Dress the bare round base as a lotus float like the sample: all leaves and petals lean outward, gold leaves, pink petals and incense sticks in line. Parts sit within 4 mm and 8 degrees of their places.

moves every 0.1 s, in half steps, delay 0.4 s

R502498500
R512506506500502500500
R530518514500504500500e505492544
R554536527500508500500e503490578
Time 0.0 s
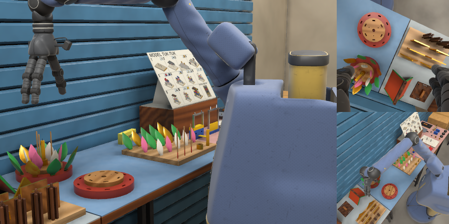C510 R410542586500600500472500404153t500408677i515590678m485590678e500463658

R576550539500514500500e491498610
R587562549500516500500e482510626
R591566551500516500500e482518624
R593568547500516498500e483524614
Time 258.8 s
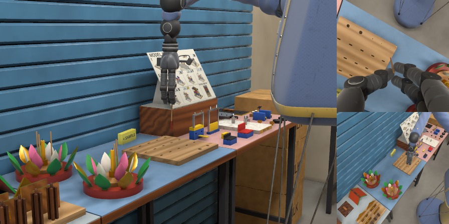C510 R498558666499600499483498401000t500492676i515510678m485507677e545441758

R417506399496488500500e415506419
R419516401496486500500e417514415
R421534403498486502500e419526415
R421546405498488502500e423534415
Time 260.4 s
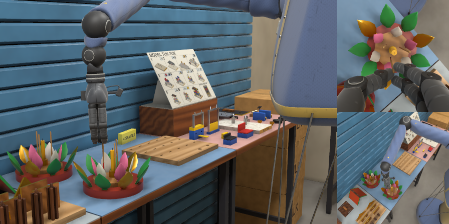C510 R445582605503600494512494401000t500492676i515510678m485507677e489452697

R502504500496500498500
R502506500
R502504500498500500500
R502502498
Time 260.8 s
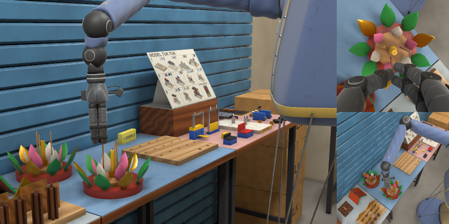C510 R445582605503600494512494401000t500492676i515510678m485507677e489452698

hold
hold
hold
R502500498
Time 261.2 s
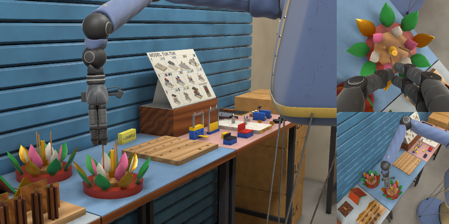C510 R445583606504600492512491401000t500492676i515510678m485507677e490454700

R502502498
hold
hold
R502498498
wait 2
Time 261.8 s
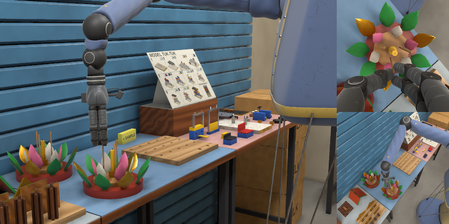C510 R445584606504600492512491401000t500492676i515510678m485507677e490455700

R502504500502500500500
R500512500
R500514500502500502500
R500510500502500502500t500501500
R502504500i500499500
R502500498t500499500i500501500m500501500
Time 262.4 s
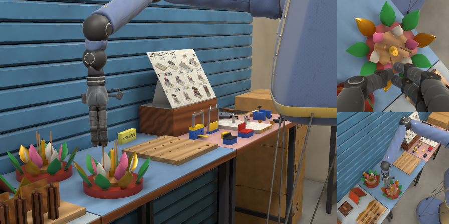C510 R445585606504600493512492401000t500492676i515510678m485507677e489455699

Rt500498500i500503500m500503500
Rt500496500i500504500m500504500
Rt500495500i500505500m500505500
Rt500490500i500508500m500509501
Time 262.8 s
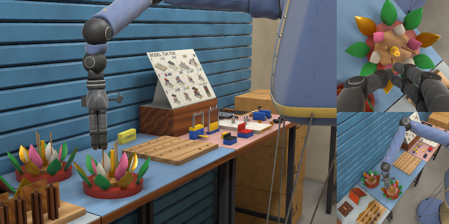C510 R444587607503600493512493401000t500491677i515510679m485507677e489456699

Rm500508501
hold
Rm500503500
hold
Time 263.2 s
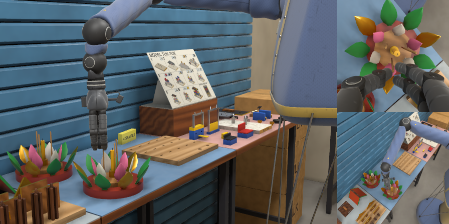C510 R444587607503600493512493401007t500485677i515515679m485513678e489457699

hold
Rm500501500
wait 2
R502482498
R502464498t500496500i500503500m500503500
R502444498t500488500i500512500m500512500
R506434496t500480500i500520500m500520500e508460500
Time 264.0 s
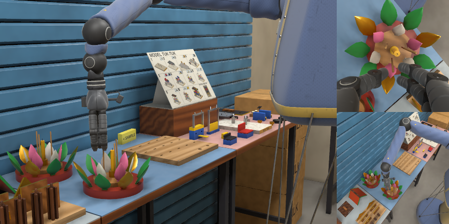C510 R444587607503600493512493401018t500479677i515520679m485519678e489457699

R518428498502500500500t500475500i500523500m500524500
R534426500504500502500t500473500i500527500m500527500
R554430499506500502500t500473499i500528499m500528499
R568438499506500502500t500471499i500529499m500529499
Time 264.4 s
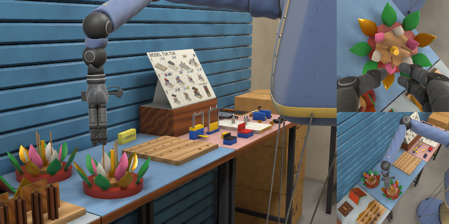C510 R444581607503600493512493401025t500475677i515523679m485523678e490453700

R572444499506500500500t500472499i500523499m500527499e518456510
R568446499506500500500t500473500i500523501m500527500
R556456499506500500500i500521500m500516501
R540470500t500491500
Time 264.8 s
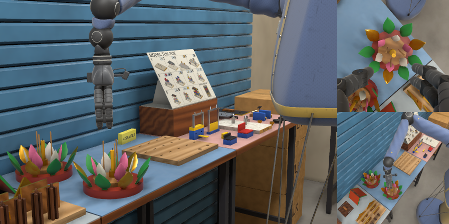C510 R451566607501600495512495401086t500444677i515553679m485553679e493442702

R520484498502500498500t500499501i500506499m500504500
R506494498t500499500
hold
hold
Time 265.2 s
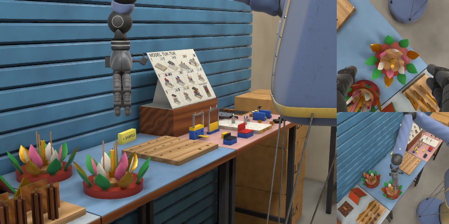C510 R466555607499600500512500401153t500410677i515588679m485587679e498432704

hold
hold
hold
hold
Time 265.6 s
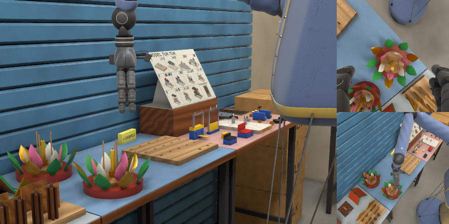C510 R467554607500600500512500401153t500408677i515590678m485591678e498432704

hold
hold
hold
hold
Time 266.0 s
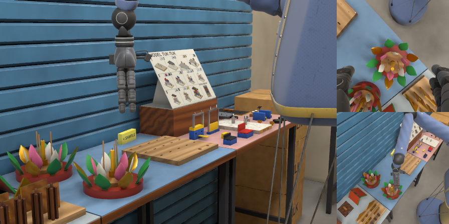C510 R467554607500600500512500401153t500408677i515590678m485591678e498432704

hold
hold
hold
hold
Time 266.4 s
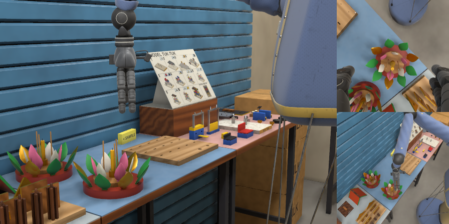C510 R467554607500600500512500401153t500408677i515591678m485591678e498432704

done
